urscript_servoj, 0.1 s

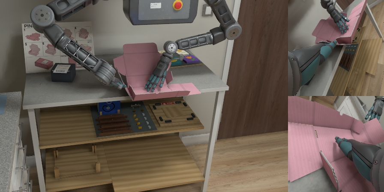R joints 11 46 -87 123 29 -55 -54, 97 -66 910, 24 -6 -97, -62 76 -20, 30, tips 55 104 74, 27 143 97, 4 153 102, -18 146 97. L joints -37 68 -90 116 -93 -74 98, -80 251 963, 25 15 -96, -79 60 -12, 28, tips 56 -104 74, 26 -140 101, 3 -154 101, -18 -142 102. Torso joints 754. Base. Camera -1503 495 1732, 85 -25 -47, -26 -96 4
servoj([0.1903, 0.8031, -1.5172, 2.1473, 0.5023, -0.9569, -0.9402]) # right
rq_move(177) # right
set_thumb([0.055, 0.104, 0.074]) # right
set_index([0.027, 0.143, 0.097]) # right
set_middle([0.004, 0.153, 0.102]) # right
set_ring([-0.018, 0.146, 0.097]) # right
servoj([-0.6378, 1.1874, -1.5770, 2.0279, -1.6236, -1.2893, 1.7055]) # left
rq_move(180) # left
set_thumb([0.056, -0.104, 0.074]) # left
set_index([0.026, -0.140, 0.101]) # left
set_middle([0.003, -0.154, 0.101]) # left
set_ring([-0.018, -0.142, 0.102]) # left
set_torso([0.754])
set_base([0.000, 0.000, 0.0000])

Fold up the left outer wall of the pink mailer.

servoj([0.1829, 0.7838, -1.5260, 2.1351, 0.4499, -1.0090, -0.9189]) # right
rq_move(216) # right
set_thumb([0.056, 0.104, 0.074]) # right
set_middle([0.011, 0.142, 0.113]) # right
set_ring([-0.018, 0.148, 0.095]) # right
servoj([-0.6062, 1.2380, -1.5798, 2.1393, -1.5993, -1.1589, 1.6453]) # left
rq_move(179) # left
set_index([0.027, -0.144, 0.096]) # left
set_middle([0.004, -0.154, 0.102]) # left
set_ring([-0.018, -0.145, 0.098]) # left
set_base([0.000, 0.000, 0.0002])
